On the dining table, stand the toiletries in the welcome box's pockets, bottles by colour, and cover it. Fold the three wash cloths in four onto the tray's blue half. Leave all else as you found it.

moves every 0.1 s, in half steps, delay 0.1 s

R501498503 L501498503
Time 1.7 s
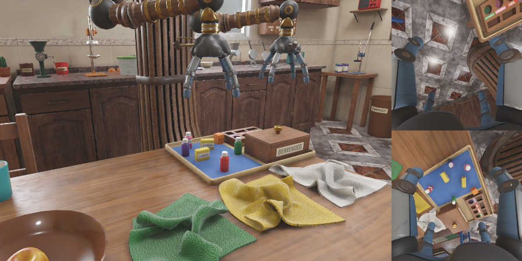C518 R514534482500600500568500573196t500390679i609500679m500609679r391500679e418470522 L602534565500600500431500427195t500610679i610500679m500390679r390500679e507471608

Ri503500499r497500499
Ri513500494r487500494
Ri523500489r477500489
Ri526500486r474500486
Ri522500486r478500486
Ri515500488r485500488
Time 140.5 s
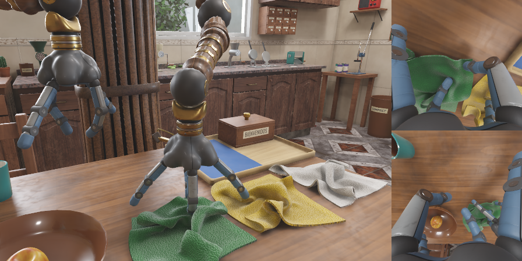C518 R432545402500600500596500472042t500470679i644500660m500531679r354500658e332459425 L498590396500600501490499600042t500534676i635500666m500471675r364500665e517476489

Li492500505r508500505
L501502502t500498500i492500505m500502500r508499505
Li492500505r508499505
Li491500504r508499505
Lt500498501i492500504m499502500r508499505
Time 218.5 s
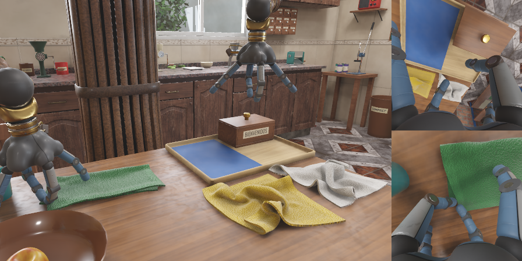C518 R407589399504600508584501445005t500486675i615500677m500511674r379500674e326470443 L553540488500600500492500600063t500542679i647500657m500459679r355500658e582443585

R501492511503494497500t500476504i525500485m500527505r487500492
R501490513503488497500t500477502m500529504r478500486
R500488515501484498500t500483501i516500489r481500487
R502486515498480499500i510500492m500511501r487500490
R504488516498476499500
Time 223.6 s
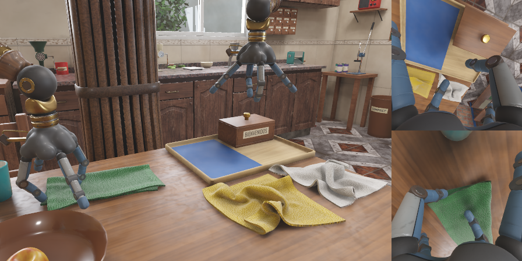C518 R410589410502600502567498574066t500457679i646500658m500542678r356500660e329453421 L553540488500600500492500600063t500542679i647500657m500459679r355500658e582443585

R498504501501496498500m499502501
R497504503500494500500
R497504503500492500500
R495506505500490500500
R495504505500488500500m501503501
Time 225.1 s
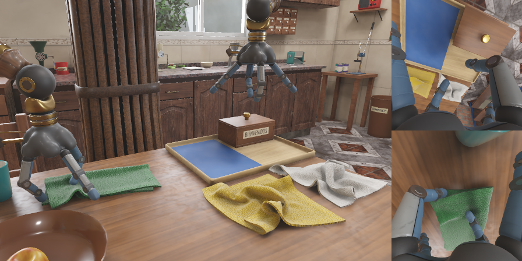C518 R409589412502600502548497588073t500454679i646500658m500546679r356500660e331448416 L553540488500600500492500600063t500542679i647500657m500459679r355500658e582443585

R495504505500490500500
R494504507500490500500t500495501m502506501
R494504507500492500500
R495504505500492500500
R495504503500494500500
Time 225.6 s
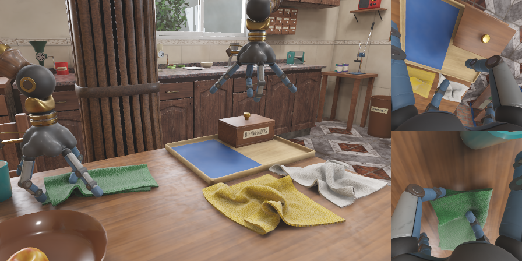C518 R408589413502600502540497592079t500451679i646500658m501549679r356500660e331447415 L553540488500600500492500600063t500542679i647500657m500459679r355500658e582443585

R497504503500496500500
R497506503t500498501
Rt500502499i500500501m500497499r498500498
Rt500506499i495500505m500492498r501500501
Rt500508498i493500506m500488497r506500505
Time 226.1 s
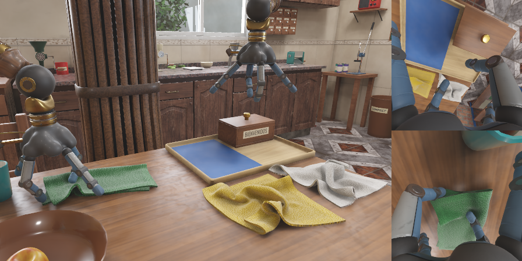C518 R408589414502600502537498593079t500451679i646500657m500549679r357500660e332446414 L553540488500600500492500600063t500542679i647500657m500459679r355500658e582443585

Ri491500508r508500507
Ri491500507r509500507
Rt500502500i492500506m500497500r507500505
Ri493500505m500499501
Rt500500501i497500502m500501501r499500499
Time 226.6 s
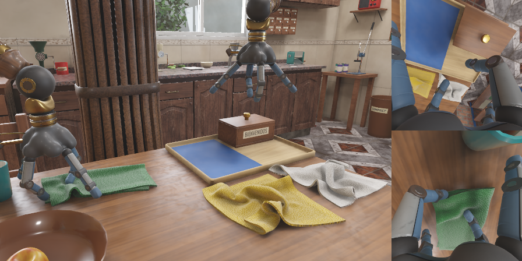C518 R408590414501600502537498593061t500458677i635500667m500539676r368500669e332447414 L553540488500600500492500600063t500542679i647500657m500459679r355500658e582443585

R498498501t500497501i502500498m500504501r495500496e498506506
R498494501t500493502i510500492m500509502r486500490e491508512
R499490502t500490501i512500491m500512502r487500490e488508515
R499482502t500496501i512500491m500507502e486506515
R501476502500502500500r495500496e490500508
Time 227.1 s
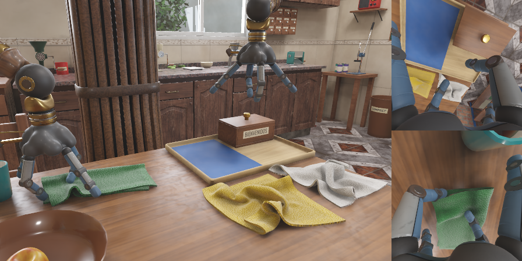C518 R408589414501600502537497593073t500453679i639500663m500545678r364500666e330448417 L553540488500600500492500600063t500542679i647500657m500459679r355500658e582443585

R503474503500506500500r495500496
R510474503500516500500i502500498r495500496
R512476503499524502500r495500496
R513476506499526502500r495500495
R515476506498528501500r496500496
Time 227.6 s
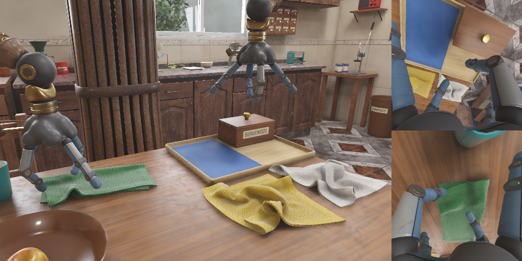C518 R410582414501600502547498588077t500452679i644500659m500548679r358500661e326448419 L553540488500600500492500600063t500542679i647500657m500459679r355500658e582443585

R515476506498528501500i503500497r496500496
R514476508500528500500
R515476504500528500500
R517476505500526500500
R515478506499526502500
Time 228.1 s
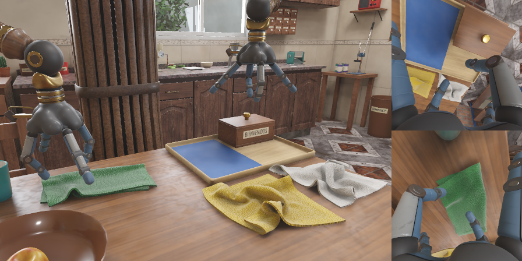C518 R414575415501600501569499572077t500452679i644500660m500548679r358500661e324452424 L553540488500600500492500600063t500542679i647500657m500459679r355500658e582443585

R515476506499528502500
R515476506498528499500
R515478506498526499500
R513480506499524502500
R511482505499520502500
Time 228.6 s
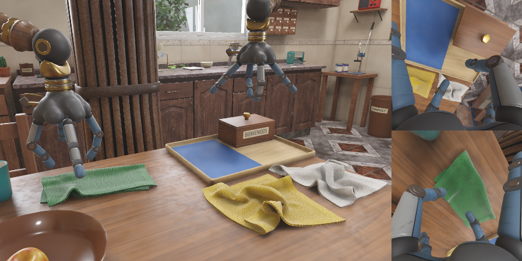C518 R418569416501600500586499551076t500452679i644500660m500548679r358500661e323456429 L553540488500600500492500600063t500542679i647500657m500459679r355500658e582443585

R507488504500514500500
R503492503500508500500
R501496502500504500500
hold
hold
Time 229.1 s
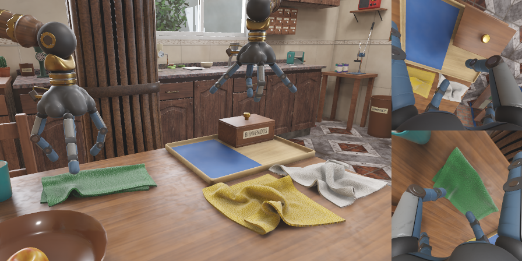C518 R421566417500600500592500540076t500452679i644500660m500548679r358500661e324459431 L553540488500600500492500600063t500542679i647500657m500459679r355500658e582443585

R501504502
R506508508500502500500e508514508
R511516513500504500500
R514522516500504500500
R519528522498504499500
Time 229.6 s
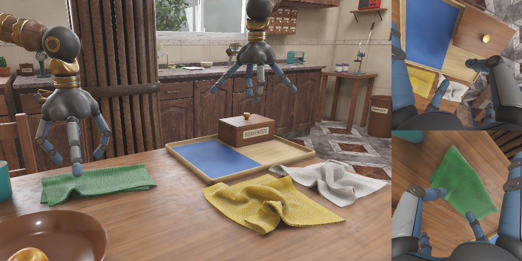C518 R423569419500600501592500538076t500452679i644500660m500548679r358500661e325461433 L553540488500600500492500600063t500542679i647500657m500459679r355500658e582443585

R522534525498506499500
R522536525500506500500
R521536522500506500500
R516534517
R509530513
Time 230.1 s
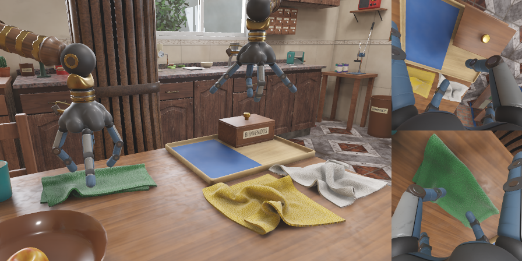C518 R429578425499600500594500534076t500452679i644500660m500548679r358500661e332469436 L553540488500600500492500600063t500542679i647500657m500459679r355500658e582443585

R504526509
R502524507
R501522504
R501520502
R501514502
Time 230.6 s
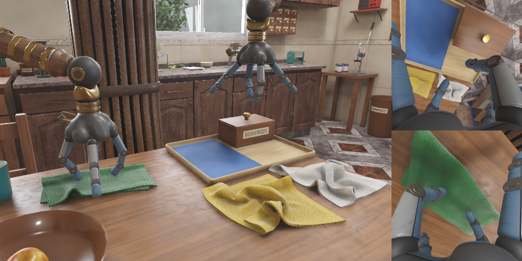C518 R430586426499600500594501534076t500452679i644500660m500548679r358500661e336472438 L553540488500600500492500600063t500542679i647500657m500459679r355500658e582443585

R501508502
R499502502
hold
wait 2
R494500500
R488502497
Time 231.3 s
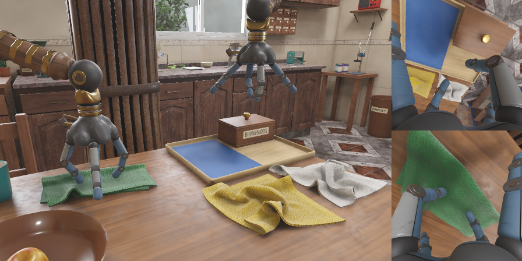C518 R431587427500600500594500534076t500452679i644500660m500548679r358500661e337473438 L553540488500600500492500600063t500542679i647500657m500459679r355500658e582443585

R486506496
R492508500
hold
Rm500499500
hold
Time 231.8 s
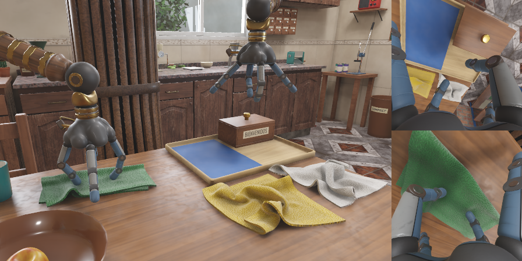C518 R429589426500600500594500534076t500452679i644500660m500548679r358500661e336472438 L553540488500600500492500600063t500542679i647500657m500459679r355500658e582443585

R498502499
hold
R498502501
Rm500499499
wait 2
Rt500499500
hold
Rt500501500i502500498r496500496
Rt500504499i501500499m500495499r498500498
R498502501t500507498i497500503m500491498r502500501
Rt500507498i493500506m500490498r506500504
Rt500506499i491500507m500492498r507500505
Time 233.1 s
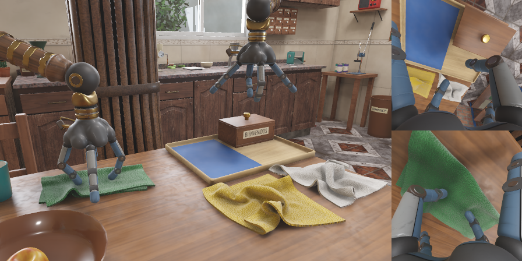C518 R429589426499600500594500534066t500457677i641500662m500543677r362500664e336472438 L553540488500600500492500600063t500542679i647500657m500459679r355500658e582443585

R498502499t500504500i491500507m500494499r505500503
Rt500504499i493500505m500495499r501500501
Rt500503500i495500503r499500499
Rm500499500r497500498
R499502502t500500501m500502501r496500497
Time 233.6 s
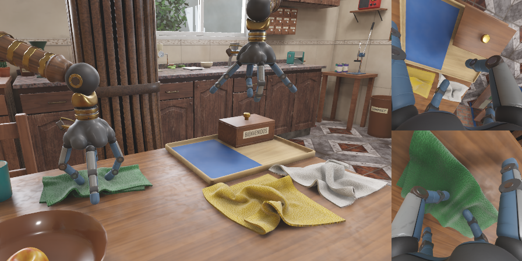C518 R429589426499600500594501534053t500463677i630500670m500535676r372500671e336473438 L553540488500600500492500600063t500542679i647500657m500459679r355500658e582443585

Rt500499501i499500500m500503502r497500498
Ri501500499r496500497
Rt500499501i502500498m500503502r496500497
Rt500498501i509500494m500503502r492500494
Ri516500488r487500489
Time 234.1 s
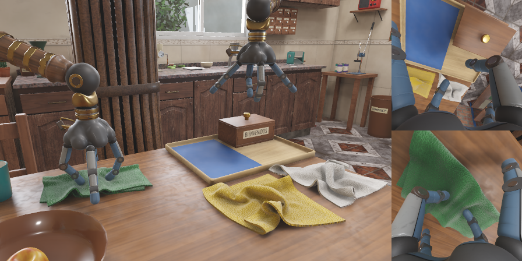C518 R429589426499600500594501534055t500462678i630500669m500537677r366500668e336473438 L553540488500600500492500600063t500542679i647500657m500459679r355500658e582443585

Rt500502500i512500491m500498500r492500493
Rt500505499i498500501m500493498r502500501
Ri492500506m500493498r508500506
Rt500505499m500493498
Rt500504499i492500505m500495499r508500506
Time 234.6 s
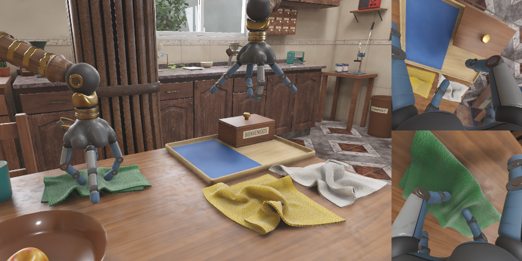C518 R429589426499600500594501534046t500466677i636500665m500532676r363500664e336473438 L553540488500600500492500600063t500542679i647500657m500459679r355500658e582443585

Ri492500505r508500505
Rt500503499i492500505m500497499r508500505
Ri492500505m500497500r508500505
Rt500502500i492500505r508500505
Rt500502500i491500504r509500505
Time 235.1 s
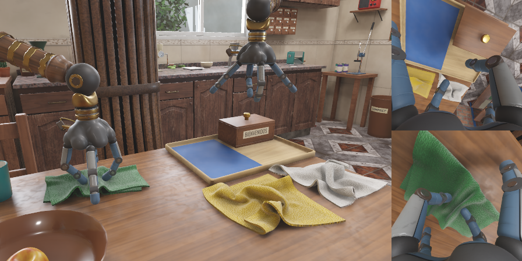C518 R429590426499600500594501534037t500470676i624500673m500527675r375500673e336473438 L553540488500600500492500600063t500542679i647500657m500459679r355500658e582443585

R498502501t500502500i493500504m500498500r508500504
Rt500503500i494500502m500498500
Rr504500502
Rt500502500i498500501m500498500
Rt500502500m500497499
hold
Rt500502500
